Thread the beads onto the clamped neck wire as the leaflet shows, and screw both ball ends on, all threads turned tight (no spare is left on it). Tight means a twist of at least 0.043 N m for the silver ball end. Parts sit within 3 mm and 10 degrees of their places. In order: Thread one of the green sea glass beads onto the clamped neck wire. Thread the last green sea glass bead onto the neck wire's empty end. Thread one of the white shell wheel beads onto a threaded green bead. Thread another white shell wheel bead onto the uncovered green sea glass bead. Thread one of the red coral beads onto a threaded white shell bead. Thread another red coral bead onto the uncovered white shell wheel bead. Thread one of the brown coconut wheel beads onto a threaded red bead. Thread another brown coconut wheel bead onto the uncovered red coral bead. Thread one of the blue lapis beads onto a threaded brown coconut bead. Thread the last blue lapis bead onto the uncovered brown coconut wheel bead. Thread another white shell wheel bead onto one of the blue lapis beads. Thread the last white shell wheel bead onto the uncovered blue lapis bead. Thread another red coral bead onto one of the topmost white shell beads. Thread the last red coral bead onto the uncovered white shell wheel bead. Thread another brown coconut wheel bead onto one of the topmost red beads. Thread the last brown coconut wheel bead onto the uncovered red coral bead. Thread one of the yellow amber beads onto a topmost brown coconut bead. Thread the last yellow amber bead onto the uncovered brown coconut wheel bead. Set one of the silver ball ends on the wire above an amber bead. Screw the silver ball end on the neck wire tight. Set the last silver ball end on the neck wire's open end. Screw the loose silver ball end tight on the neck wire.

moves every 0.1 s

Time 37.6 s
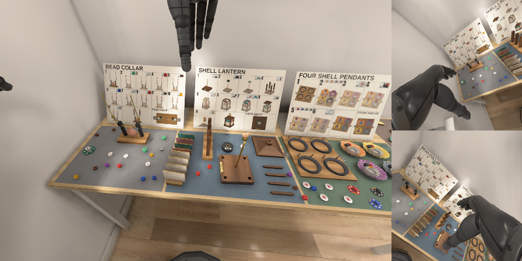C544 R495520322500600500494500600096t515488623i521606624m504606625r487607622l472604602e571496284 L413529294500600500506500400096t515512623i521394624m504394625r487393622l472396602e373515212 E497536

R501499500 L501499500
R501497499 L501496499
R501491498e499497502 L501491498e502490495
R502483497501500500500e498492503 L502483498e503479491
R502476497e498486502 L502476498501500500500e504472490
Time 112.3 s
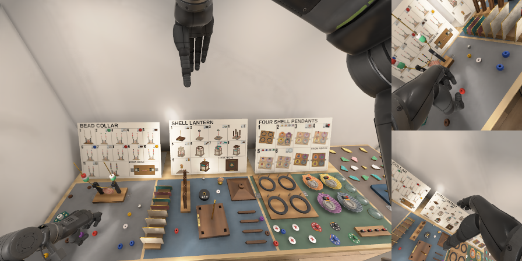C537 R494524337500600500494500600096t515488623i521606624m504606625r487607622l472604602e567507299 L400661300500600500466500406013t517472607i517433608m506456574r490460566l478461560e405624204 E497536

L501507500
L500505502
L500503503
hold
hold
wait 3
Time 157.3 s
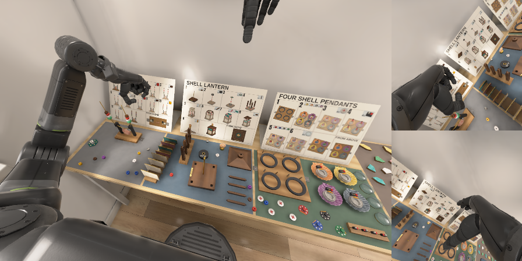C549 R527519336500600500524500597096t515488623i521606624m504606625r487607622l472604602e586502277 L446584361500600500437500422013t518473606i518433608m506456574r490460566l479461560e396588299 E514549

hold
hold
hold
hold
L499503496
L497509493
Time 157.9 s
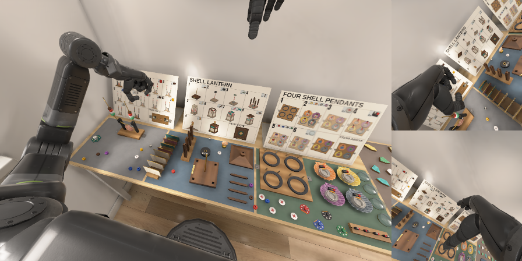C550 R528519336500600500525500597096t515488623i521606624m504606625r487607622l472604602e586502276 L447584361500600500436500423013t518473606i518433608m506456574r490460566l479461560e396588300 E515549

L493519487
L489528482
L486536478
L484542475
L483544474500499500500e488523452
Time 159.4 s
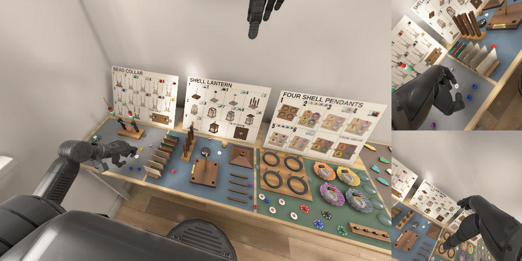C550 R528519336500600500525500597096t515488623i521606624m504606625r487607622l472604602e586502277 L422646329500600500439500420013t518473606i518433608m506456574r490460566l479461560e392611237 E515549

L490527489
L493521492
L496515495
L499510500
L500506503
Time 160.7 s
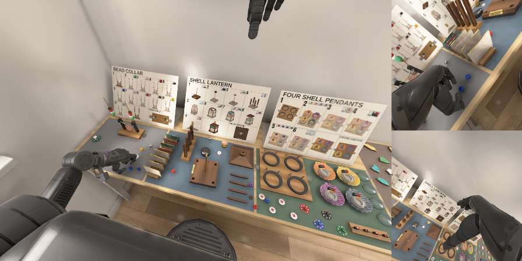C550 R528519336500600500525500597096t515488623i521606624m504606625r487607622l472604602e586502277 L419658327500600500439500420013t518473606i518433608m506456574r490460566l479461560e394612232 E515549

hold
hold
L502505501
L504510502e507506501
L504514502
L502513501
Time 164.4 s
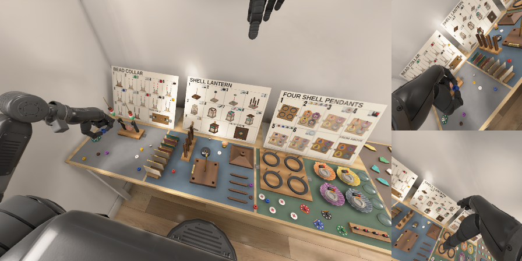C550 R528519336500600500525500597096t515488623i521606624m504606625r487607622l472604602e586502277 L412604338500600500446500416004t518467606i518440608m506455565r490458558l478459552e376591254 E515549

L496485538500480500500
L493489540500480500500
L489492541501480500500
L486495542501480500500
L486497538501483500500e493460519
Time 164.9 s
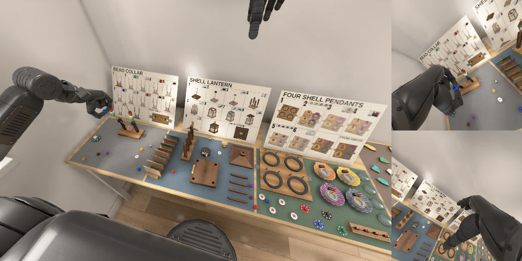C550 R528519336500600500525500597096t515488623i521606624m504606625r487607622l472604602e586502277 L407599358500600499479499402004t518467606i518440608m506455565r490458558l478459552e372576267 E515549

L488498529501487500500
L491498522501490500500
L491499519501492500500e500472513
L489498519501492500500t501498500e503493512
L486498524500490500500e511524520
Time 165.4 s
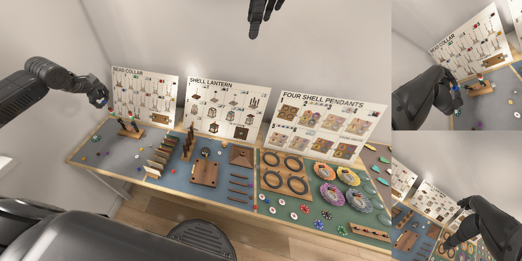C550 R528519336500600500525500597096t515488623i521606624m504606625r487607622l472604602e587502277 L401598370500600500498500400004t518467606i518440608m506455565r490458558l478459552e370560274 E515549

L482498533500488500500
L482498535500488501500
L483499529500490501500
L487498519501493501500
L492498511501496501500
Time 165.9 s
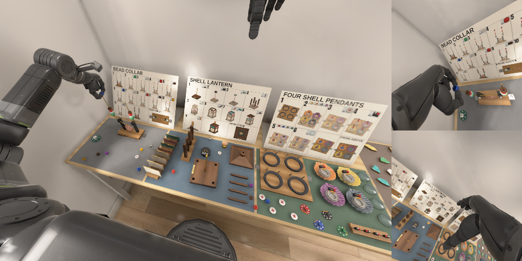C550 R528519336500600500525500597096t515488623i521606624m504606625r487607622l472604602e587502276 L392599385500600499516499401004t518467606i518440607m506455565r490458558l478459552e380573287 E515549

L496498504
hold
hold
hold
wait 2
L500497498
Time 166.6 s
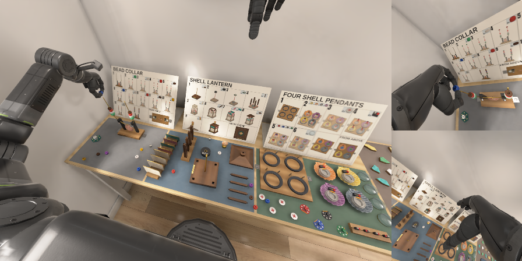C550 R528519336500600500525500597096t515488623i521606624m504606625r487607622l472604602e587502276 L390599387500600500518500402004t518467606i518440607m506455565r490458558l478459552e380574289 E515549

hold
hold
hold
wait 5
L501504499
L500508498
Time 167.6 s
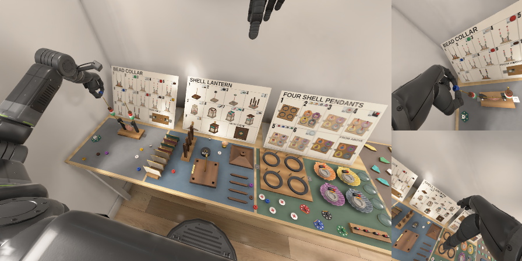C550 R528519336500600500525500597096t515488623i521606624m504606625r487607622l472604602e587502276 L390600386500600500518500402004t518467606i518440607m506455565r490458558l478459552e380574289 E515549

L500508498
L500505499
L501506499
L501508499
L501512498
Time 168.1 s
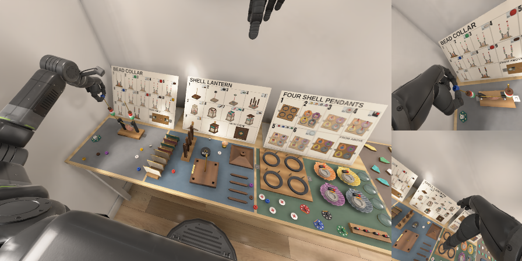C550 R528519336500600500525500597096t515488623i521606624m504606625r487607622l472604602e587502276 L390604386500600500518500402004t518467607i519441607m506455565r490458558l478459552e380575288 E515549

L501515499
L501511499
hold
hold
hold
L501502499t500499499i500502499
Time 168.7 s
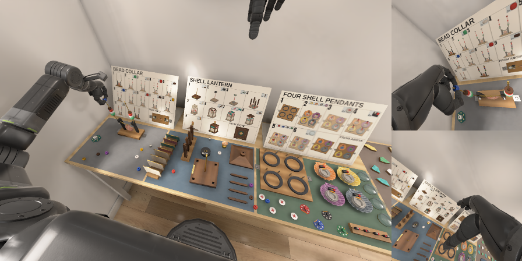C550 R528519336500600500525500597096t515488623i521606624m504606625r487607622l472604602e587502276 L390608386500600500518500402004t518467607i519441607m506455565r490458558l478459552e380576287 E515549

L501506499t500500499i500501500
L501507499t500501500i500499500
L500504499t500502500i500498500
Lt500503501i500497500
L501497499t500504501i500497500
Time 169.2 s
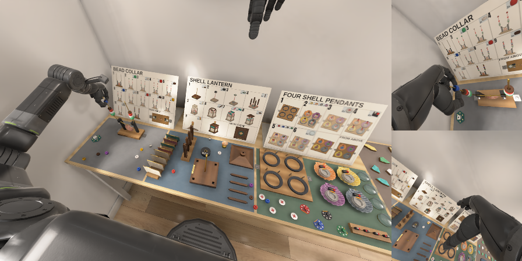C550 R528519336500600500525500597096t515488623i521606624m504606625r487607622l472604602e587502276 L390611386500600500518500402007t518469607i518438608m506455565r490458558l478459552e380577286 E515549

L501491499t499504500i499495500m500501503r500500502l500501502
L501484499m500501506l500501504
L501476498t499501499m500500506r500501506l500501503
L501473498m500500506
L501476499r500501505l500500502
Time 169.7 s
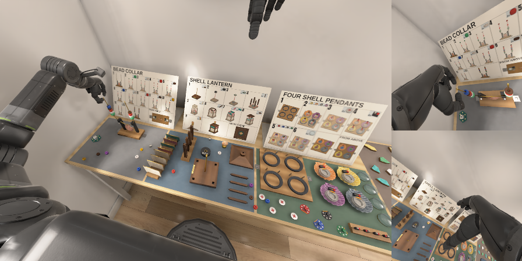C550 R528519336500600500525500597096t515488623i521606624m504606625r487607622l472604602e587502276 L390603386499600500518500402013t517473606i517433608m506456571r490459563l478460555e380575288 E515549

L501484499
L501492499m500500501
Lr500500501l500500502
hold
hold
L501498499l501501501e502504501
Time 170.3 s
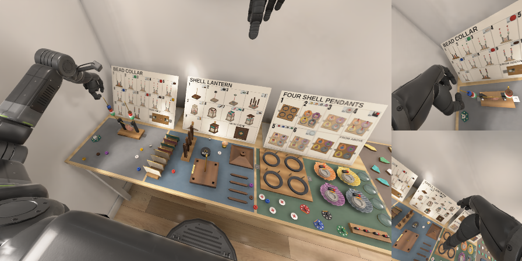C550 R528519336500600500525500597096t515488623i521606624m504606625r487607622l472604602e587502276 L390599386500600500518500402013t517473606i517433608m507456574r490459566l478460558e380574289 E515549

Ll501501501e507513504
Le512521506
Le516525508
Le518524509
Le520523510
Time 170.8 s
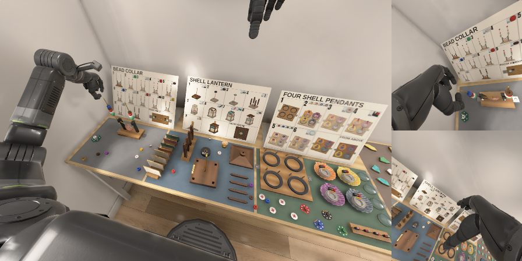C550 R528519336500600500525500597096t515488623i521606624m504606625r487607622l472604602e587502276 L390599386500600500518500402013t517473606i517433608m507456574r490460566l479461559e386583292 E515549

Le520520510
hold
hold
hold
L501498498
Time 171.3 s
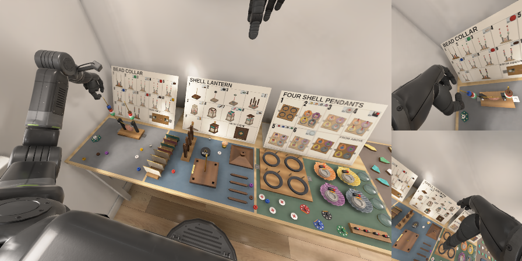C550 R528519336500600500525500597096t515488623i521606624m504606625r487607622l472604602e586502276 L390599386500600500518500402013t517473606i517433608m507456574r490460566l479461559e391589294 E515549

L505498494
L509498488500501500500
L517499479500504500500
L524501471500507500500e496514482
L529506463500509500500
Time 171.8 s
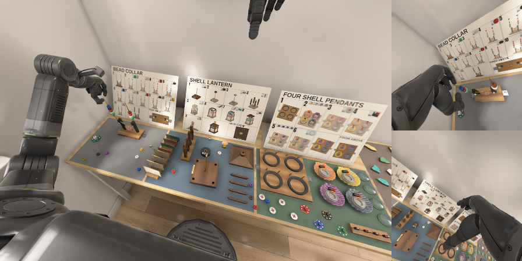C550 R528519336500600500525500597096t515488623i521606624m504606625r487607622l472604602e586502276 L398600377499600500511500401013t517473606i517433608m507456574r490460566l479461559e390592289 E515549

L531513459500511499500
L529522458500513499500
L526529460499515500500
L522535464499515500500
L520539467499514499500
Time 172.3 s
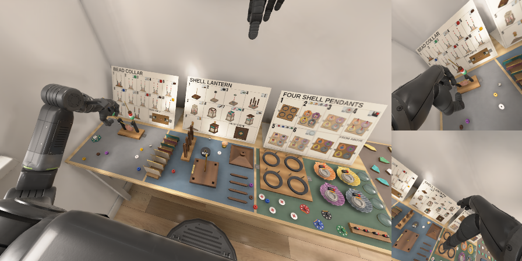C550 R528519336500600500525500597096t515488623i521606624m504606625r487607622l472604602e586502277 L411614358500600500487500401013t517473606i517433608m507456574r490460566l479461559e389604272 E515549

L518541468499513499500
L518542468500512500500
L517541469500511500500
L518541468500510500500
L518540468500509500500e514513461
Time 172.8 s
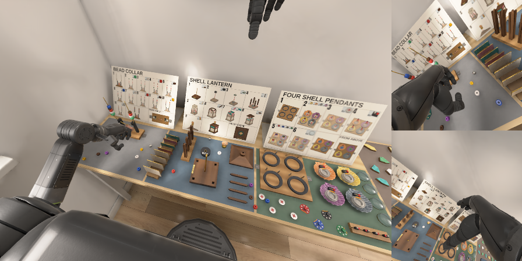C550 R528519336500600500525500597096t515488623i521606624m504606625r487607622l472604602e586502277 L420636342500600500467500405013t517473606i517433608m507456574r490460566l479461559e394614251 E515549

L519540468500509500500
L519536470500508500500
L518532472500506500500
L516525476500505500500
L513520481500504500500
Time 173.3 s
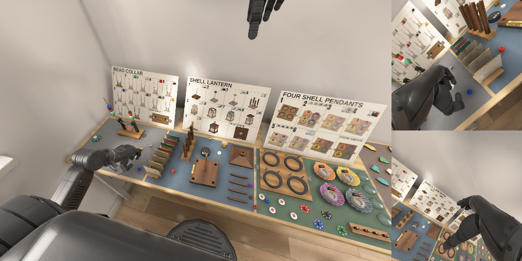C550 R528519336500600500525500597096t515488623i521606624m504606625r487607622l472604602e586502277 L428653328500600501456501410013t517473606i517433608m507456574r490460566l479461559e400617233 E515549

L509514487
L506511493499501500500
L502507499
L500506503
hold
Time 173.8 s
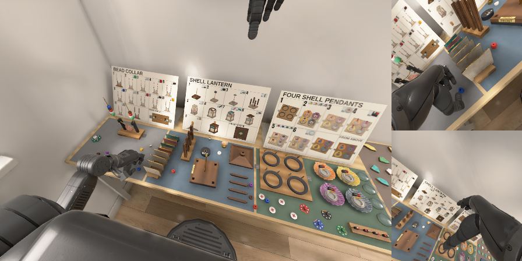C550 R528519336500600500525500597096t515488623i521606624m504606625r487607622l472604602e586502277 L430658326500600500455500411013t517473606i517433608m507456574r490460566l479461559e402618230 E515549

hold
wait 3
L501500500
L501500501
L501500501
hold
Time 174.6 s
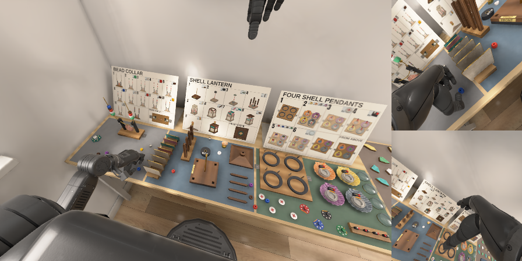C550 R528519336500600500525500597096t515488623i521606624m504606625r487607622l472604602e586502277 L430658326500600500455500411013t517473606i517433608m507456574r490460566l479461559e402618230 E515549

hold
L501505500
L501511500
L501514500
L501513501
L501510500
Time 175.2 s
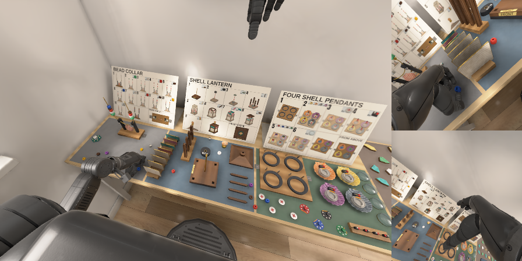C550 R528519336500600500525500597096t515488623i521606624m504606625r487607622l472604602e586502277 L430663326500600500455500411013t517473606i517433608m507456574r490460566l479461559e403618230 E515549

L501505500
L500502500
hold
L500500500
hold
Li500500501
hold
Lt500497500i500502501
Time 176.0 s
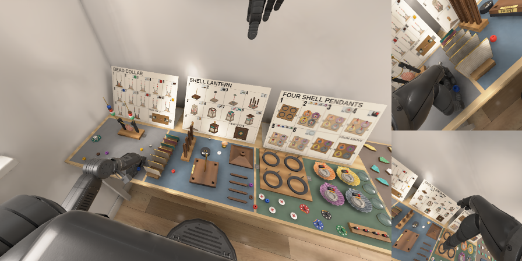C550 R528519336500600500525500597096t515488623i521606624m504606625r487607622l472604602e586502277 L430665326500600500455500411013t517473606i518434607m507456574r490460566l479461559e403619230 E515549

Lt500495500i500504500
Li500505500
Lt500497500i500505500
Lt500498500i500504500
Li500504500
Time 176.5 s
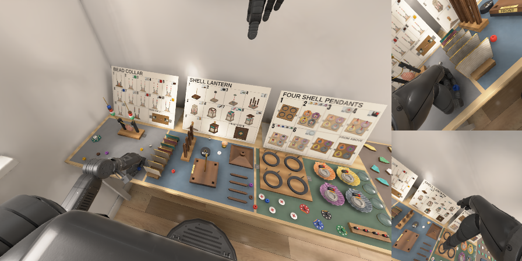C550 R528519336500600500525500597096t515488623i521606624m504606625r487607622l472604602e586502277 L429665327500600500455500411005t517468606i518439607m507456574r490460566l479461559e403619230 E515549

Lt501500500i500500501
Lt500500499i500502499r500500499l500500499
Lt501498498i501503498m500500497r500500497l500500497
L501496499l501500497
L500490500500501500500t500497499i500504499m500500497r500500497
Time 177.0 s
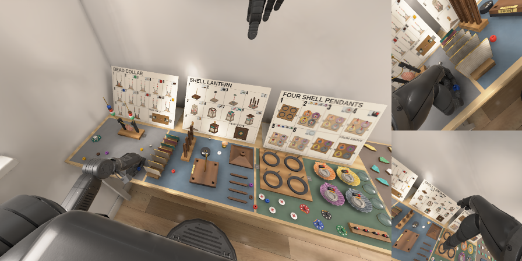C550 R528519336500600500525500597096t515488623i521606624m504606625r487607622l472604602e586502277 L429664326500600500455500411004t518467605i519440607m507456571r490460563l479461557e403619230 E515549

L496483503501503500500m500500497r500500497l501499498e493496504
L491479505500506500500m500500497l500500498
L484470509500510500500t500497499i501504499m500500497r500500497l500500498
L479460511500514500500m500500497r499500497l500500498
L477453511500516500500
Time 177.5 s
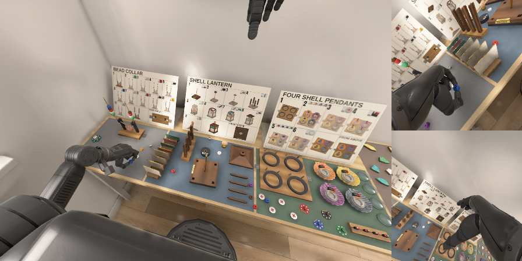C550 R528519336500600500525500597096t515488623i521606624m504606625r487607622l472604602e586502277 L422650330500600500441500419004t518467606i519440608m507456567r490460559l479461554e393612235 E515549

L478449510500517500500m500500497r500499498l500499499
L480447509500516500500e475475525
L484445509500514500500
L489444509500511500500m500499500r499499499l500499499
L495445509499507500500
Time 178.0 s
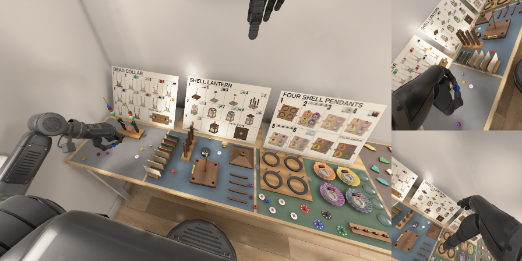C550 R528519336500600500525500597096t515488623i521606624m504606625r487607622l472604602e587502277 L413622335500600501423500436004t518467606i519440608m507456564r490458558l478459552e380599248 E515549

L502448510499501500500
L509452512500494500500
L514461514500488500500
L516470515500484500500
L515479516500482500500
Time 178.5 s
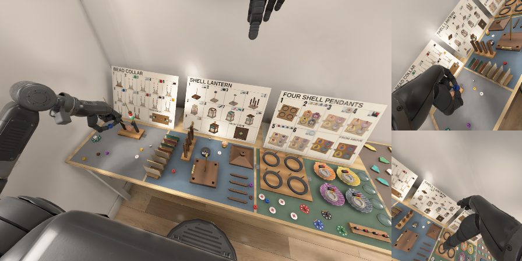C550 R528519336500600500525500597096t515488623i521606624m504606625r487607622l472604602e587502277 L418603340500600500432500426004t518467606i519440608m507455565r490458557l478459552e375588260 E515549

L513485517500480500500
L511489518500480500500
L510492519500480500500
L508494520500480500500
L507495521500481500500
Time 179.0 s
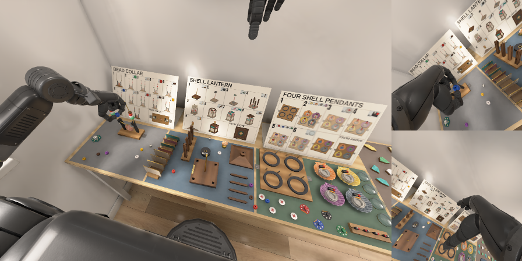C550 R528519336500600500525500597096t515488623i521606624m504606625r487607622l472604602e586502277 L423598351500600499465499406004t518467606i519440608m507455565r490458557l478459552e372577268 E515549

L505497520501483500500e495467514
L503498518501486500500
L500499517501487499500e501481513
L498498521501485499500e509509519
L498500525500484500500
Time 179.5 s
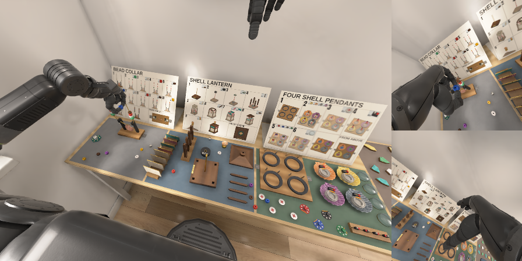C550 R528519336500600500525500597096t515488623i521606624m504606625r487607622l472604602e586502277 L423597360500600500489500401004t518467606i519440608m507455565r490458557l478459552e372566276 E515549

L496500530500484500500
L494500532500485500500
L492500530500486501500
L491501527500489501500
L492501520501492501500
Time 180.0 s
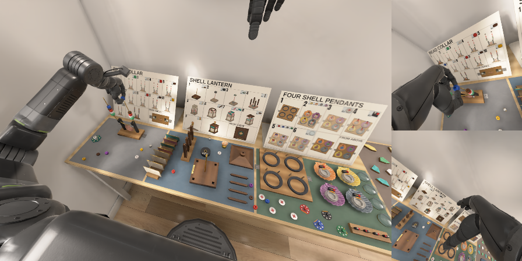C550 R528519336500600500525500597096t515488623i521606624m504606625r487607622l472604602e586502276 L418598377500600499515499401004t518467606i519440608m507455565r490458557l478459552e382578290 E515549

L494500512
L497499505501498500500
L499499501
hold
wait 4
L501498498
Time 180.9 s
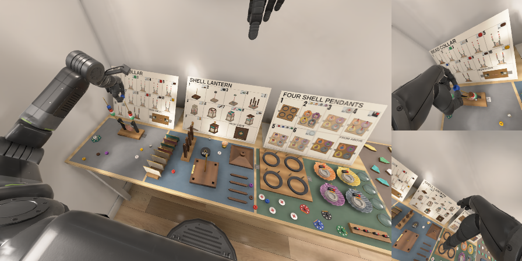C550 R528519336500600500525500597096t515488623i521606624m504606625r487607622l472604602e586502276 L417599380500600500518500402004t518467606i519440608m507455565r490458557l478459552e384579292 E515549

hold
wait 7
L500503498t501498499i501505497r500499500
L500507498
L500508498
L500505499
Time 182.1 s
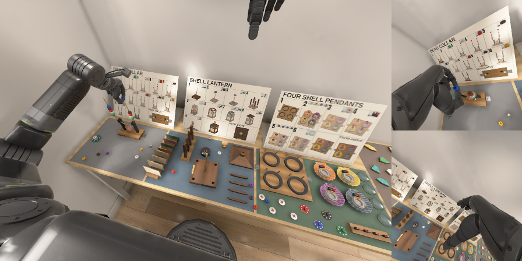C550 R528519336500600500525500597096t515488623i521606624m504606625r487607622l472604602e586502276 L417601379500600500518500402004t518467606i519441607m507455565r490458557l478459552e384580291 E515549

L501506498
L501507499
L501512499
L501515499
L501511498
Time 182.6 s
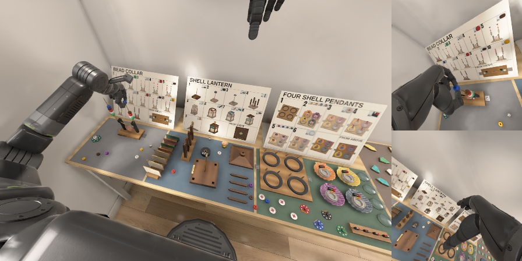C550 R528519336500600500525500597096t515488623i521606624m504606625r487607622l472604602e586502276 L417607379500600500518500402004t518467606i519441607m507455565r490457557l478459552e383581289 E515549

L501503499
hold
hold
L501503499t500498500i500503499
L501506499t500499500i500501500
